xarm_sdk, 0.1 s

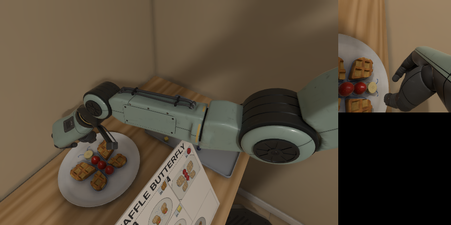R 626 474 104, 37 -7 -92, 20 98 0, 18, tips 20 30 149, 20 83 150, 8 52 89, -13 49 79. Base. Camera 217 390 593, 57 -36 -74, -52 -85 2
arm.set_servo_cartesian([626.0, 473.5, 103.5, 179.8, 22.4, 168.2])
arm.set_gripper_position(136)
arm.move_thumb(20.0, 29.9, 148.9)
arm.move_index(19.8, 83.0, 150.0)
arm.move_middle(8.3, 52.0, 88.9)
arm.move_ring(-13.3, 48.6, 79.3)
base.move(0.0, 0.0, 0.0)

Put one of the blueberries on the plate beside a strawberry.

arm.set_servo_cartesian([630.5, 443.0, 137.5, 180.0, 23.4, 172.6])
arm.set_gripper_position(138)
arm.move_thumb(19.0, 30.0, 148.9)
arm.move_index(19.5, 82.7, 149.9)
arm.move_middle(8.2, 52.1, 88.6)
arm.move_ring(-13.3, 48.6, 78.9)
